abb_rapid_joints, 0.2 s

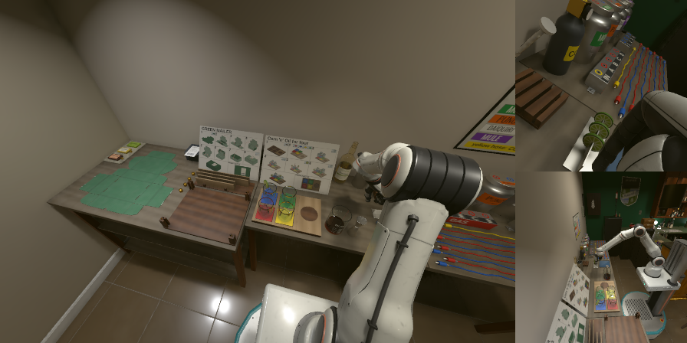R joints 13 33 97 -67 55 99, 668 -261 121, 10 -2 -99, 4 -100 3, 5, tips 21 48 177, 22 85 178, 9 62 106, -14 57 93, -31 55 84. Torso joints 566. Base. Camera 22 175 817, 70 17 -69, 24 -97 0
MoveAbsJ [12.5,33.4,96.8,-67.3,54.6,99.2], vmax, fine, tool0;
g_MoveTo 4.5;
Set_thumb [21.4,47.7,176.9];
Set_index [22.3,85.0,177.8];
Set_middle [8.7,62.0,105.5];
Set_ring [-14.1,57.1,93.4];
Set_little [-30.5,55.4,84.3];
Set_torso [565.5];
Set_base [0.0,0.0,0.0];

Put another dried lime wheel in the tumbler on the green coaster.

MoveAbsJ [17.5,35.3,95.6,-69.7,50.0,103.0], vmax, fine, tool0;
Set_thumb [21.3,46.9,176.7];
Set_index [22.2,84.9,177.7];
Set_middle [8.3,62.0,105.1];
Set_ring [-14.1,57.1,93.0];
Set_little [-29.6,55.5,83.8];
Set_base [0.0,-0.1,0.0];
